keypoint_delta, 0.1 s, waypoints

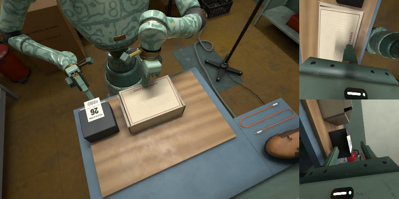R -258 541 329, 60 5 -80, 3 -100 -4, 68. L -31 491 345, -16 96 -21, -36 14 92, 0. Base. Camera 635, -2 87 49, 100 2 0

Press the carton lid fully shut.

R507503489502454498499547501 L502526501497500499497500499 B500500500
